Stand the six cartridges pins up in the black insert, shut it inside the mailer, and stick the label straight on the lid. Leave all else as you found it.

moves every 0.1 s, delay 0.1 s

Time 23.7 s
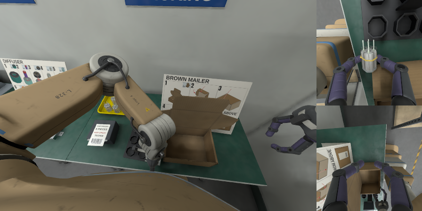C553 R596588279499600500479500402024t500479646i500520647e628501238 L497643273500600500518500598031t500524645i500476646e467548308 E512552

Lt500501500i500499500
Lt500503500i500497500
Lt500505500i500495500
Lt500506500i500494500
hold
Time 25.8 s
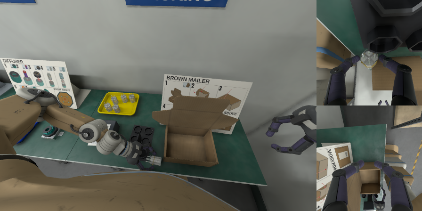C553 R596588279499600500479500402024t500479646i500520647e629501238 L494645274568572487518500598046t500531646i500469647e398570300 E512552

L500498499500500498500
L500499499
hold
Lt500495500i500506500
Lt500499500i500503500
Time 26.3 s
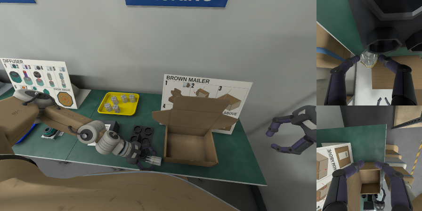C553 R596588279499600500479500402024t500479646i500520647e629501238 L495644274570571487518500598046t500531646i500469647e397570299 E512552

L499499498t500492498i500512497
Lt500496500i500505500
L499497498
L499487498499499501500t500497500i500505499
L497477497496497502500t500490497i500517494
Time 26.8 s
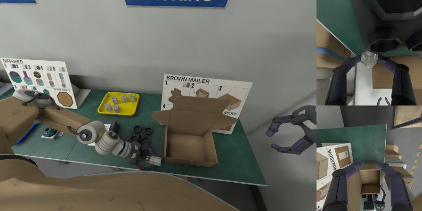C553 R596588279499600500479500402024t500479646i500520647e629501238 L494644274570571487518500598035t500526646i500475647e397570299 E512552

L493473497488491504500t500483494i500527489
L489474498479485507500t500482493i500527489
L485477498471480509500t500481493i500527489
L482481499466476512500e493472506
L481489499464473515500e496478504
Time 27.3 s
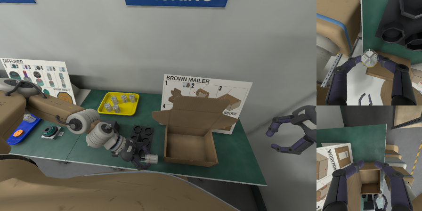C553 R596588279499600500479500402024t500479646i500520647e629501238 L488631273565573478487539591031t500525645i500478645e393558302 E512552

L481496500464473516500e496483502
L481500502465473517500
L481500504466473519500
L481500506467472521500
L482500509468472522500
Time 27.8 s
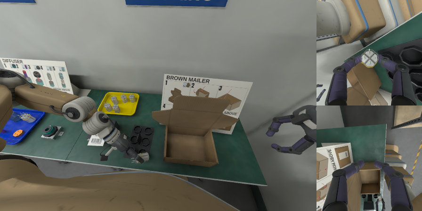C553 R596587279499600500479500402024t500479646i500520647e629501238 L478630274556574463435567536031t500525645i500478645e390551302 E512552

L483501511469473523500
L483501513470473524500
L483501514471473526500e507493506
L483501515472474526500e510494508
L486503515476477524500
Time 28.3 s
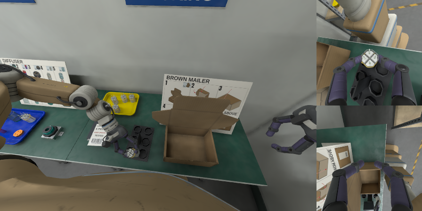C553 R596587279500600500479500402024t500479646i500520647e629501238 L470631280547573450412539473031t500525645i500478645e391549303 E512552

L487504513480480522500
L491502509486486516500
L494501506491490511500
L497501503496495506500
hold
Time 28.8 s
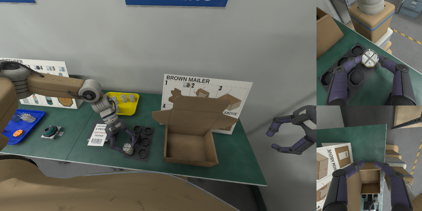C553 R596587279500600500479500402024t500479646i500520647e629501238 L465632285541570442418500443031t500525645i500478645e395549306 E512552

hold
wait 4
L500498498
hold
L500499499
hold
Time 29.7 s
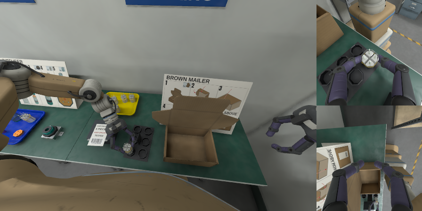C553 R596587279499600500479500402024t500479646i500520647e629501238 L465632285540571442418500443031t500525645i500478645e395549306 E512552

hold
L502500498502502502500
L504501497505503505500
L504501497505503505500
L502501498502503502500
L501502499
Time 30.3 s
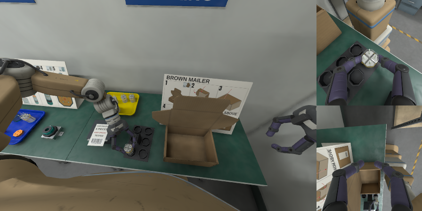C553 R596587279500600500479500402024t500479646i500520647e629501238 L466633285535575444416498445031t500525645i500478645e398548308 E512552

L500503499
L499503499500497500500
L499503499500494501500
L499504499
L499499499500501500500
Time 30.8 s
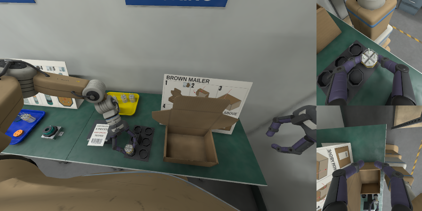C553 R596587279499600500479500402024t500479646i500520647e629501238 L466634285536575444417498444031t500525645i500478645e398549307 E512552

hold
hold
hold
hold
hold
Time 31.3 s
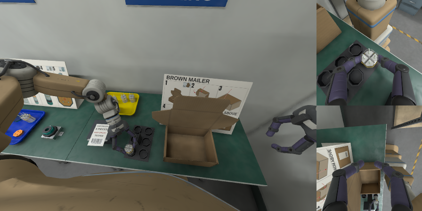C553 R596587279499600500479500402024t500479646i500520647e629501238 L466634285535575444417498444031t500525645i500477646e398549308 E512552

hold
L499498499
L500497499500501499500
L500497499499502498500
L501499499497502498500
L501501499
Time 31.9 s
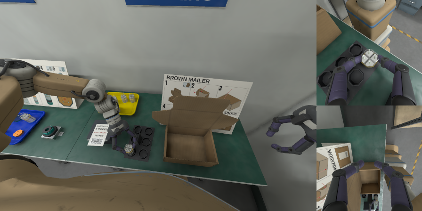C553 R596587279499600500479500402024t500479646i500520647e629501238 L466634285536574443416498446031t500525645i500478646e399549308 E512552

L500503499
L499503499500496500500
L499503499500494500500
L499504499501497500500
L498506499501501500500
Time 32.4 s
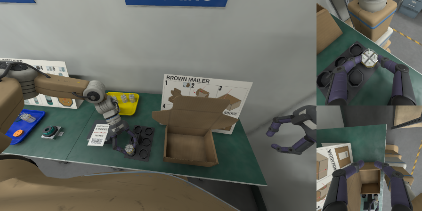C553 R596587279499600500479500402024t500479646i500520647e629501238 L466635285538572443418498443031t500524645i500477646e397550307 E512552

L500498499500500500500
L500494499499500500500
hold
hold
hold
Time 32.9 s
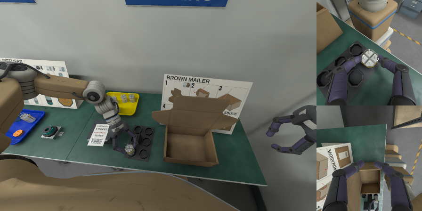C553 R596587279499600500479500402024t500479646i500520647e629501238 L466635285538572442418498443031t500525645i500477646e398550307 E512552

hold
L499499499501501500500
L499499499502502501500
L500500498503502502500
L501501498502500502500
L500502498502497501500
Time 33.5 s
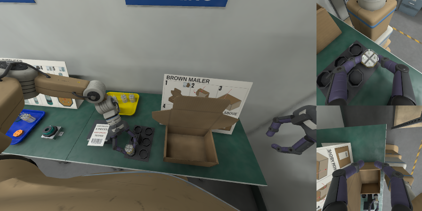C553 R596587279499600500479500402024t500479646i500520647e629501238 L466635284536574444417498445031t500525645i500478646e398550307 E512552

L500504499501498501500
L500505499500501501500
L500505499
L500505499
hold
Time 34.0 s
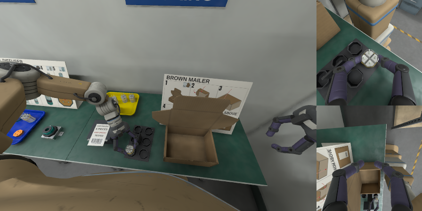C553 R596587279499600500479500402024t500479646i500520647e629501238 L466638284536575445417498444031t500525645i500478646e399552307 E512552

hold
Lt500485495i500522492
L500499499t500494499i500509498
Lt500501500i500499500
Lt500503500i500497500
L500498499t500503500i500497500
L500496499
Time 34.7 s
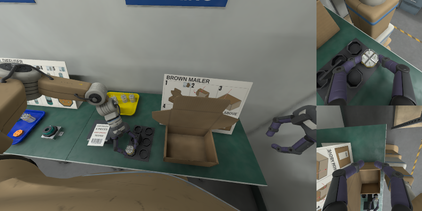C553 R596587279499600500479500402024t500479646i500520647e629501238 L467638284536575445417498444035t500527645i500476646e399552307 E512552

L499485501t500500499i500498500
L496474504t500499500i500498500
L491468511502501500500
L485469519503501501500t500502500i500496500
L479478529505502503500t500504501i500496501
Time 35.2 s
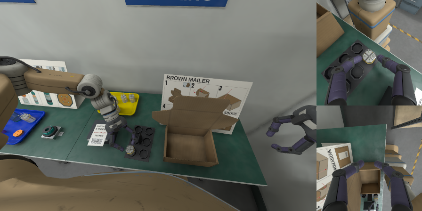C553 R596587279499600500479500402024t500479646i500520647e629501238 L463626289535577446417499444039t500528645i500473646e395544306 E512552

L473488538507503504500i500496501e502477501
L470493542509504505500
L469494543509504505500
L469494542509504505500i500499500
L469495542509504505500
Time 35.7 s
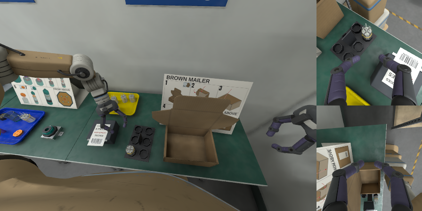C553 R596587279500600500479500402024t500479646i500520647e629501238 L448622311527586456414501449046t500531646i500469647e395534306 E512552

L470495542509504506500
L470495542509504506500
L469495543510504505500
L469495542510504505500
L469495542510504506500
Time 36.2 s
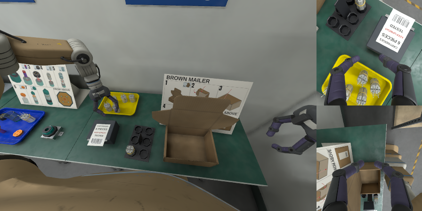C553 R596587279500600500479500402024t500479646i500520647e629501237 L434620330518593467411501454046t500531646i500469647e399530308 E512552

L470496542509504506500
L472500539509503505500
L475507534508503504500
L483514522506502503500
L492518510
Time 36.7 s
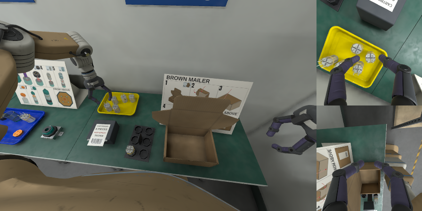C553 R596587279500600500479500402024t500479646i500520647e629501237 L419622351510597480409501459046t500531646i500469647e411532313 E512552

L497513502
hold
L500499499501500501500
hold
L500501498
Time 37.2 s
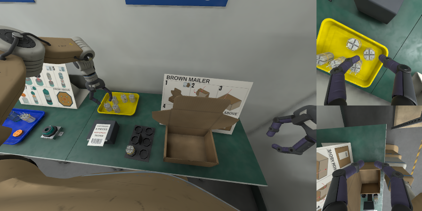C553 R596587278500600500479500402024t500479646i500520647e629501237 L418626352509598481409500459046t500531646i500469647e411534314 E512552

L501508497500498500500
L501516496500496501500
L501521497500496501500e506521502
L500522498t500494500i500506500e509523502
L500519498t500498500i500503500e509519501
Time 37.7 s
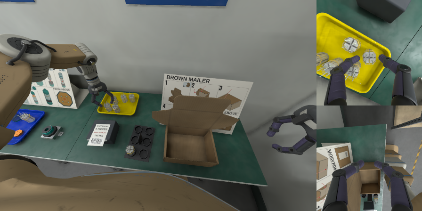C553 R596587278499600500479500402024t500479646i500520647e629501237 L418632352508598481411499455046t500531646i500469647e412538314 E512552

L500513498t500493498i500511497e507513501
L500506498t500495500i500505500e505508500
L500498498i500504500e503502500
L500484498t500499500i500502500e499491500
L500470498t500493498i500514496e495481499
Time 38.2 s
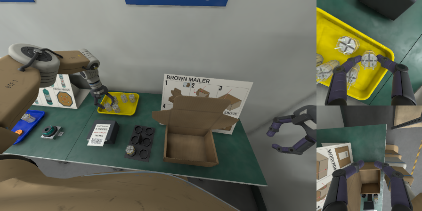C553 R596587279500600500479500402024t500479646i500520647e629501237 L418637352508598481411499455034t500525646i500475647e414544314 E512552

L501456497500501500500t500486495i500523491e493473499
L505449494500504500500t500484494i500524491
L516458485500514500500t500482494i500524491
L527472475499524500500t500482494
L535485469499532500500
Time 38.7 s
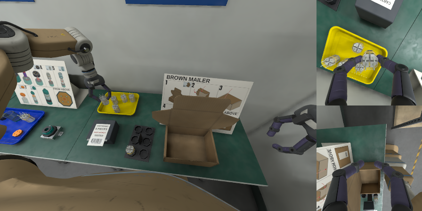C553 R596587278500600500479500402024t500479646i500520647e629501237 L424616347505598481404500473030t500524645i500478646e407527311 E512552

L537494467499535500500
L539498466499536500500
L539498466499536500500e519490505
L539498467499536499500e525485505
L538499467499535499500e529487505
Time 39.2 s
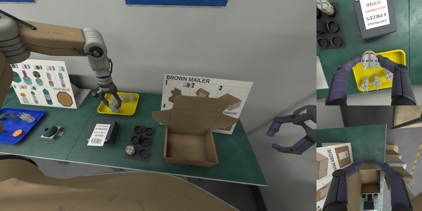C553 R596587279500600500479500402024t500479646i500520647e629501237 L442615333493598481404499529030t500524645i500478646e410524312 E512552

L538500466499536499500e531491505
L538499466499536499500
L537498467500535500500
L538499467500535500500
L538499467499536500500
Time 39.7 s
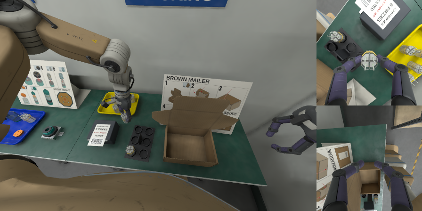C553 R596588279500600500479500402024t500479646i500520647e629501238 L461615316483598489441499580030t500524645i500478646e426518314 E512552

L537499467499536499500
L536499467499535499500
L535500468500533499500e547496489
L530508473500529500500
L522517479500522500500
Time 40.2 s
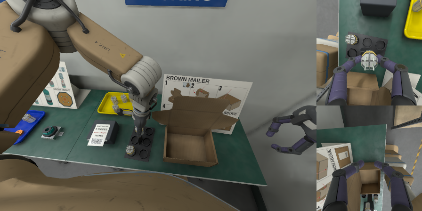C553 R596587279499600500479500402024t500479646i500520647e628501238 L480616300480598501499499600030t500524645i500478646e450516312 E512552

L512525488500513499500
L505530494500506499500
L500530498
L499525499
L499513499
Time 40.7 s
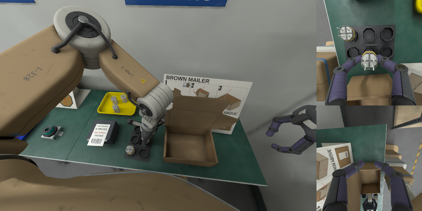C553 R596587279499600500479500402024t500479646i500520647e628501238 L485631296480598504516500599030t500524645i500478646e462528310 E512552

hold
L499499499
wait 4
L498499499
hold
hold
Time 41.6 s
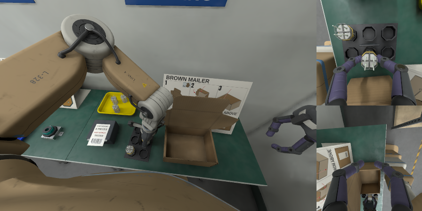C553 R596587279499600500479500402024t500479646i500520647e628501238 L485632296480598504516499599030t500524645i500478646e462529310 E512552

hold
L498499500
L497501501499498500500
L497503501
L498504500
L499504499500498499500
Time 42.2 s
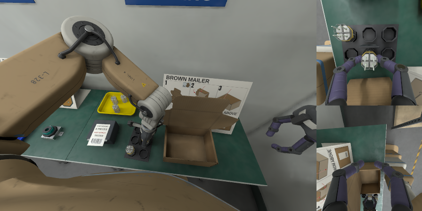C553 R596587279499600500479500402024t500479646i500520647e628501238 L485634297480598502514500599030t500524645i500478646e461530311 E512552

L499502499500494499500
L498502500500494500500
L498503500500499500500
L499504499500502500500
L499504499
